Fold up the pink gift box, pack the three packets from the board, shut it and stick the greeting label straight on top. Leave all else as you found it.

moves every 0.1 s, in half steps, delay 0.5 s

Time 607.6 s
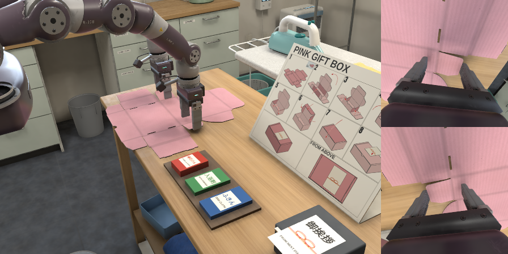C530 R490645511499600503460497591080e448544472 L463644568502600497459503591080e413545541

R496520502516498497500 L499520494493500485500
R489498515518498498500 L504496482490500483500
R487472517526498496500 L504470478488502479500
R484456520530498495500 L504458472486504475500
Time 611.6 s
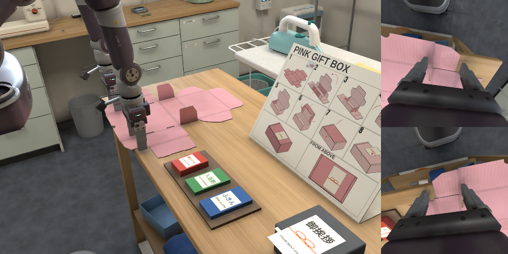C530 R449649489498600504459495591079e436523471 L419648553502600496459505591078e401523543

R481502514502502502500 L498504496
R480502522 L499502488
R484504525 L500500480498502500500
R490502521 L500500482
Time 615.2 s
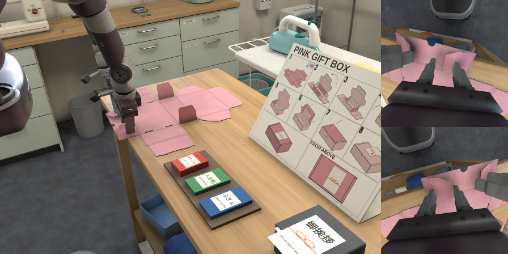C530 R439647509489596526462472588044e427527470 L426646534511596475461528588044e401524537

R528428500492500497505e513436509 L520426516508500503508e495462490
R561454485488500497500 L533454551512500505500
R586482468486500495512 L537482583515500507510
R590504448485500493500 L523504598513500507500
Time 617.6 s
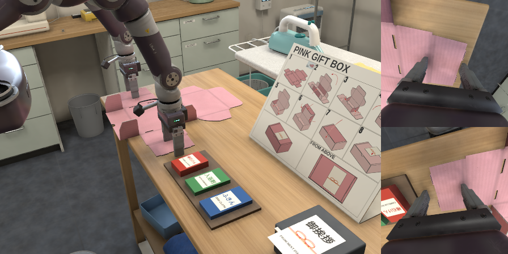C530 R477650480499600504460496592078e450530460 L431649582501600496460504591078e399536554

R495498508 L503496494
R497492506 L503490492
R497482506 L501482490
R497472506 L501474488
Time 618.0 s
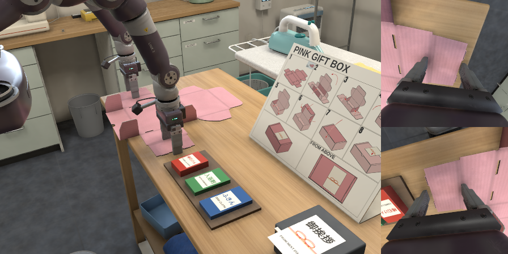C530 R475650484499600503461497592079e448530463 L431649581501600496459504591078e400536554

R495468508 L501470484
R491466515 L504468480
R492466519 L506468475
R490468523 L508470473
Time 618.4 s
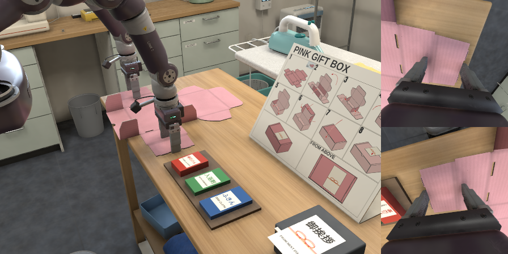C530 R474649485499600503461497592081e447529463 L432648581501600497460503591081e400535553

R490474521504500502500 L506478475
R500496498506500503500 L498500498494500499500
R510520475508500505500 L486520521490500497500
R513532471512500505500 L484532527488500495500
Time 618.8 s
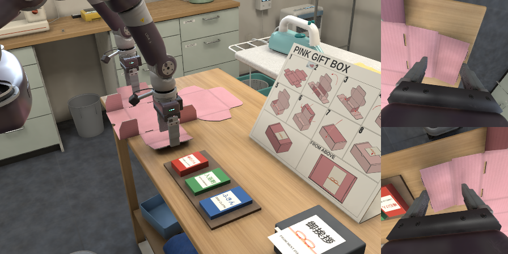C530 R474642486499600503461497592081e445523464 L433642580501600497460503591081e400528551

R510530479512500503500 L490532521490500495500
R503530488510500503500 L495530508492500495500
R498524496508500503500 L498524500492500495500
R495510507510500503500 L501510490492500495500
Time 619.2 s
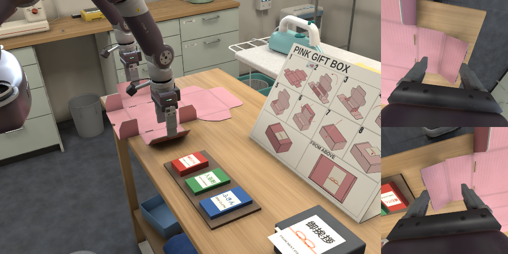C530 R473640487498600505461495592079e446522462 L433639579502600496460504592079e399528552

R491492515514500505500 L504492482490500495500
R490468519519500508500 L506470477483500491500
R488454521523500510500 L506456475477500490500
R490460521519498508500 L506462473481500492500
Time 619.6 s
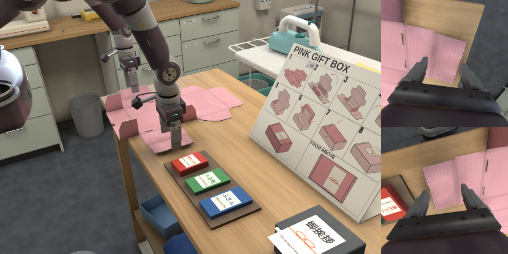C530 R475647484495599512461487591078e450528458 L431646582505599488460513591078e397536557

R491476515510498505477 L504476482488500495477
R495488508 L503488490
R498494504502500502471 L502494496498500500460
R500498496 L498498500500500500473
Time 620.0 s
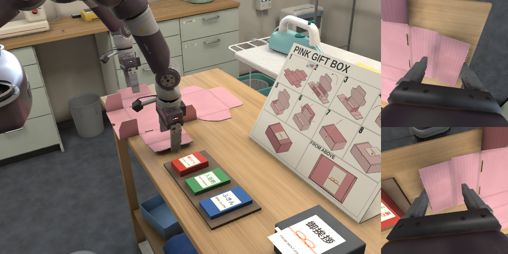C530 R474643486491597522462476590082e449525455 L432643580510597479461523589081e395534558

R501498490502500500500 L496498504
L496498502
hold
L498498498
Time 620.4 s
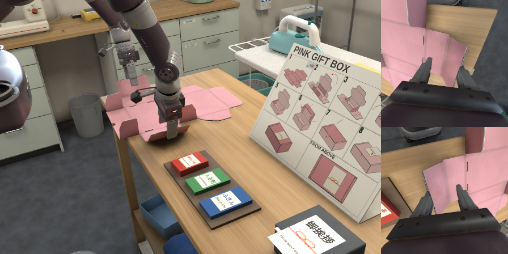C530 R473639489488595528462470588057e448523454 L433638577512595472462531587057e395532558

R498498498500500500470 L498498498500500500470
hold
R498500498
hold
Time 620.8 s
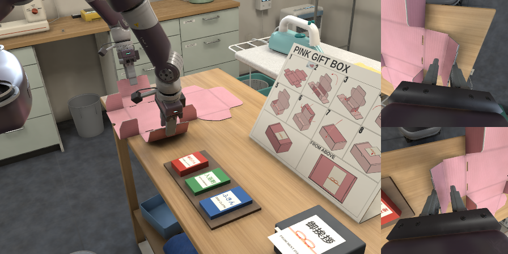C530 R473639488488595529462469587030e449523453 L433638578512595472462531587030e394532559

hold
hold
hold
hold
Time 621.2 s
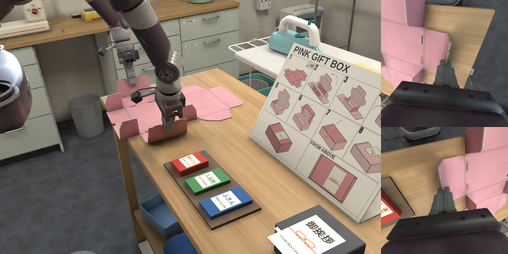C530 R473638488488595529463469587003e449523453 L433638578512595472462531587002e394532559

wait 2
R498484500 L501480494
R495464507 L503462490
R488446519494498499500 L508446477504500502500
R481440532488498497500 L513438461510500505500
R474442546483498493500 L521440446515500507500
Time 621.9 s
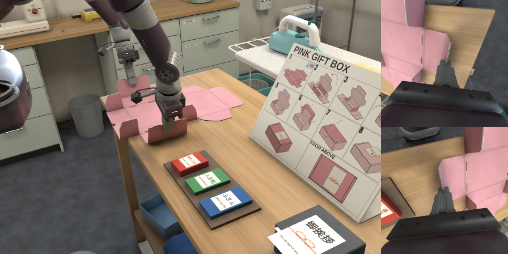C530 R473639488488595529463468587002e449523453 L433638578512595472462531587002e394532559

R471452557481498492500 L527450437517498509500
R471466563479496492500 L528466433519498508500
R473480559481496492500 L527480437517498509500
R481490538490498495500 L518490458510500505500
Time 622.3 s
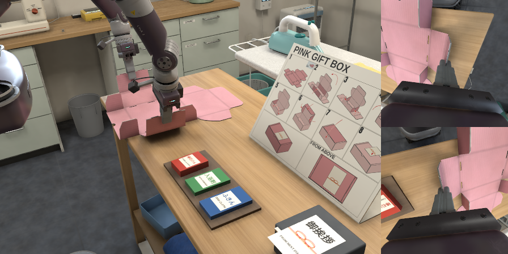C530 R472629492490597524463474589002e444514456 L435628574510597476462526589002e395521554

R489498517498498498522 L508494481502500502522
R496498500 L500496498
R503492492502496500537 L495490507498498500540
R507466485500498500500 L493466513500498502526
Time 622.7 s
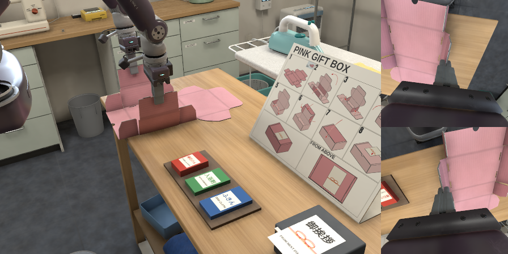C530 R467622503496599511462488592002e438510464 L439621563505599489461512591002e398512543

R511448485498500498492 L489448511504504502500
R539470505495500492500 L475464494508534503492
R571506530495500488487 L466490477512564503490
R584532543493500489500 L467508463519576492500
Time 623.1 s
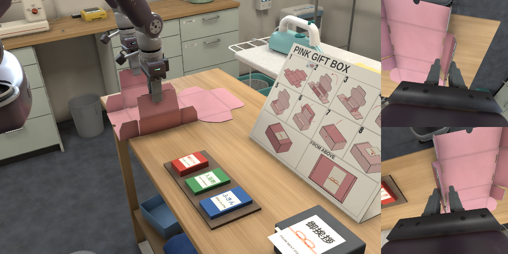C530 R465621506497600508461492592051e435509468 L441620560504600492460509591042e400510539

R581544549491500487500 L468514453524576480500
R563556551491500489500 L465514447530572471500
R542560548491502491500 L465512443533568467500
R521540530 L467514441535566467500
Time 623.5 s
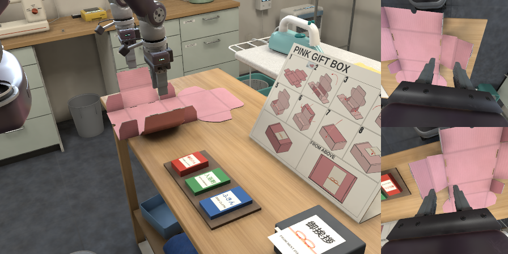C530 R471615506500600506461495592036e435506466 L437613560502600496476504597040e397504537

R507514509500500496497 L469518442535564467500
R502502500502500496497 L473532444527568466500
R500500498 L477546444517572464500
L477554442507576465500
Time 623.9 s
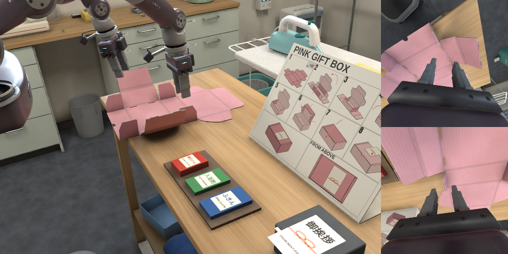C530 R487625516507600498461504592036e441526474 L430616550520597511531483594040e392498529

L477554444503572470500
L485534465500544480500
hold
hold
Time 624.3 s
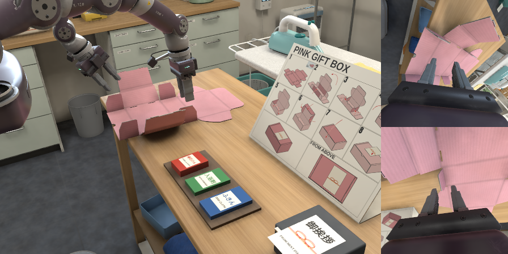C530 R489629519509600497462506592033e442536477 L424622538550585514563453561040e389501525

hold
hold
hold
hold
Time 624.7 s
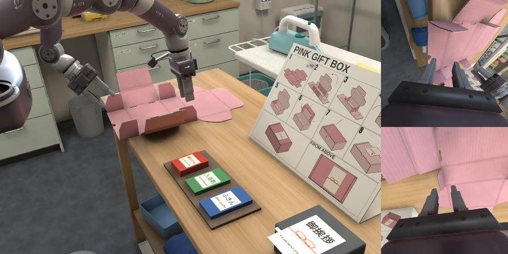C530 R489629519510599497462507592033e442536477 L420631529566574492572439532040e388518537

hold
R505530493498500500500
R513562489498502502495
R513570489
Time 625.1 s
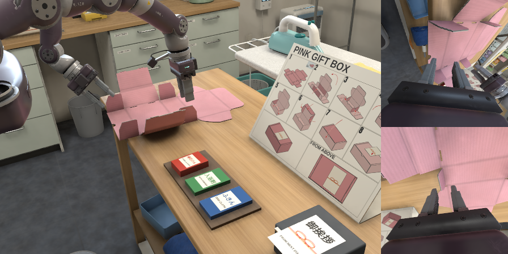C530 R489629519510599497462506592033e442536477 L421631529567574492572439532040e387519538

R508554495500500500472
R502530496
hold
R497518492
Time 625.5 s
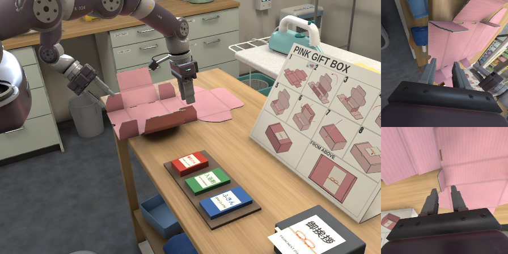C530 R489634518509599496462507592030e442538477 L420631529567574492572439532040e387519538

hold
hold
R497518492500500496500
R493510491506502477500
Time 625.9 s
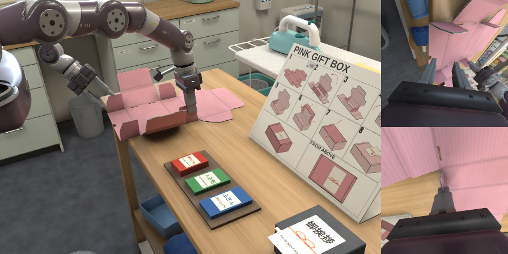C530 R491641518509600496462507592003e444550477 L420631529567574492572439532040e387519538

R489502487514502457500
R482498483518500450500
R479496484516498452500
R477498486516498454500
R477500490518498456500
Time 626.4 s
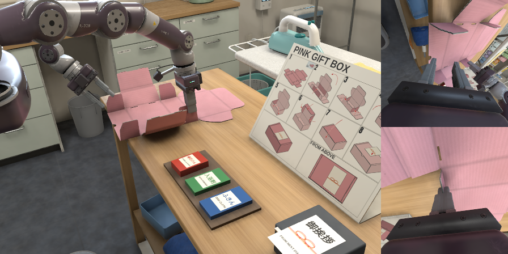C530 R491641518511599497463507593003e443545477 L420631529567574492572439532040e388519538

R475504488520498456500
R475506486520500454500
R472508482518500454500 L500498498
R472510482518500456500e456560482
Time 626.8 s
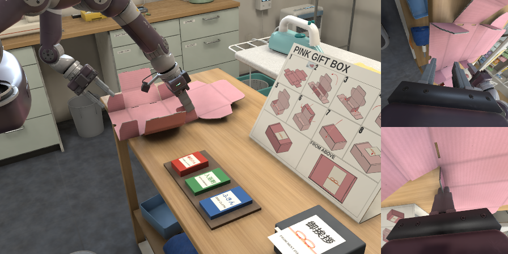C530 R489637517545589510466507594003e431534474 L421631529567574492572439532040e388519538

R479512488513500469500
R491514493503500490524
R497516494
hold
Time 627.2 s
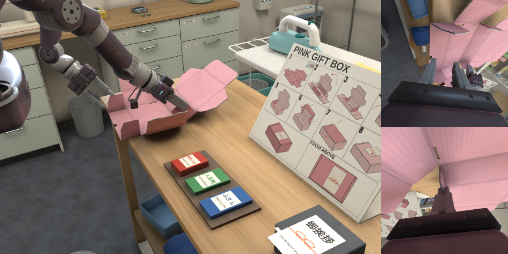C530 R484635516574564523467505594003e415548463 L420631529567574492572439532040e388519538

hold
R498496498500500500507
R485482493495500514500
R467458485487498535500
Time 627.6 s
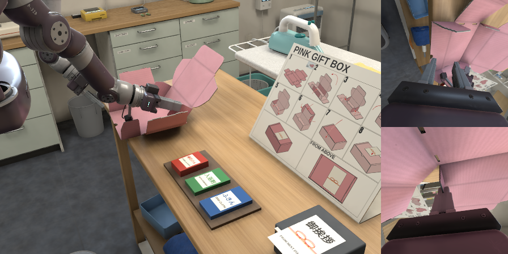C530 R481634514585545527468503595004e412552462 L420630529567574492572439532040e387519538

R446446477484496548503
R431450468484498550500
R422458463486498545500
R418468461487496539500
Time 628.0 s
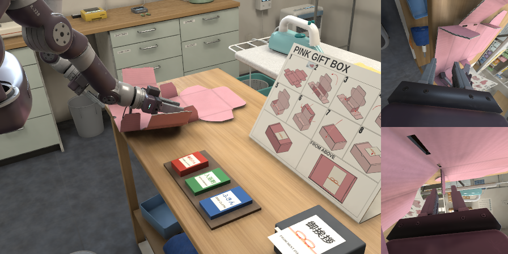C530 R481636514583548526468504595034e412550462 L421631529566574492572439532040e387519538

R416480461491498533500
R412492460492498527500
R412506458494498521504
R414520459495500514500
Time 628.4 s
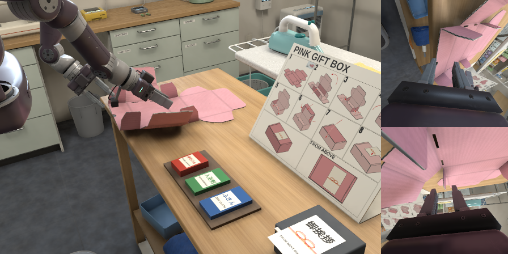C530 R469625509563575522464503593037e410525458 L421631529567574492572439532040e387519538

R435520470
R468512483
R492502495498500502500
R500500498
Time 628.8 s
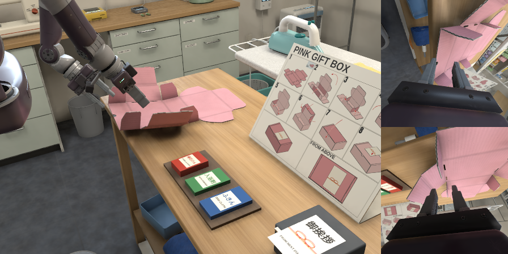C530 R453621502547586519462500592037e407514455 L421631529566574492572439532040e387519538

hold
hold
hold
hold
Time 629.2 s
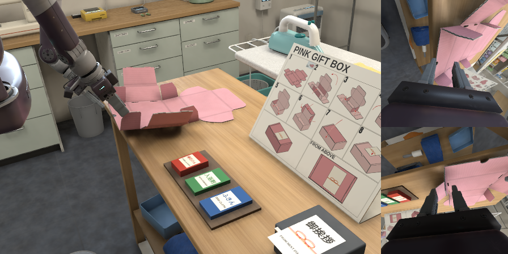C530 R440625496541589517462500592040e402513453 L420631529567574492572439532040e387519538

hold
R510526503500502500496e509522515 Le502500500
R521552508502504498488
R525556508e523546532
R521540506502502500472e521532528 Le504500502
R510524503
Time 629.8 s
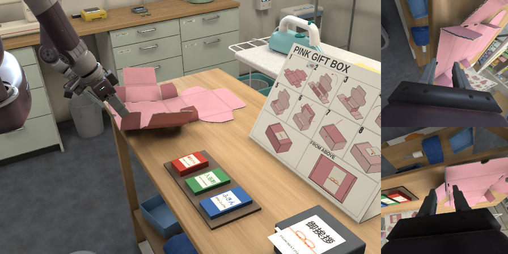C530 R440625496541590517462500592041e402513453 L421631529566574492572439532040e387519538

hold
hold
hold
hold
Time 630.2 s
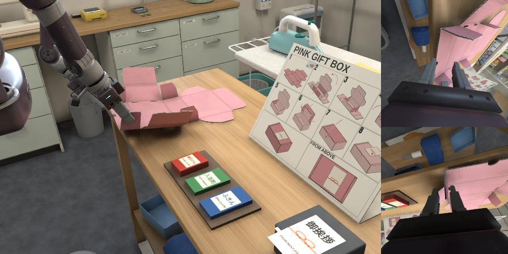C530 R444633497541590516464500593029e406520458 L421630529566574492572439532040e388519538

R500500498498500502500
R500510500491500517500
R502520502487500533500
R502518504489500533500
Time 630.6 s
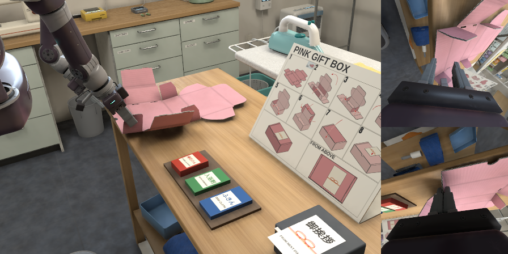C530 R445636498541590516464500593007e407523459 L420631529567574492572439532040e388519539

R504508502492500523500
R502502500493500517500
R500502498495500514500
R502502502495500514500
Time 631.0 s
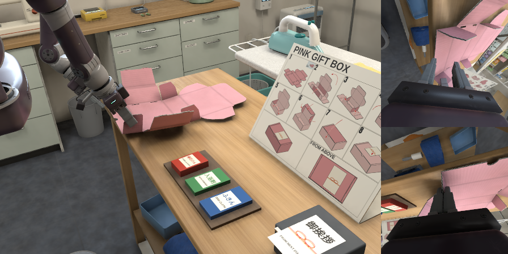C530 R445637498537592514464500593007e410522462 L420631529567574492572439532040e388519538

R504502502493500515500
R508502499493500515500
R504500500494500519500
R500498500494500521500
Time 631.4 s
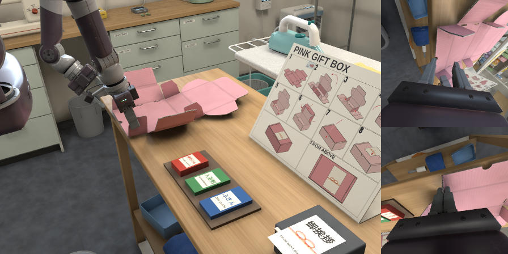C530 R446640499519598507464500593007e422517474 L421631529566574492572439532040e388519538

R498496504496498520500
R502494504494500523500
R508496505491500531500
R513496507487500537500
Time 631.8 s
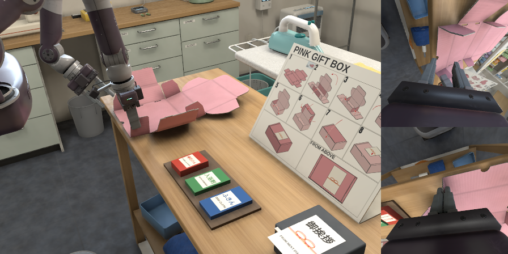C530 R447641499509600502464501593007e430516480 L421631529566574492572439532040e388519538

R508496505490500527500
R502496500497500510500
R498498498500500502500
hold
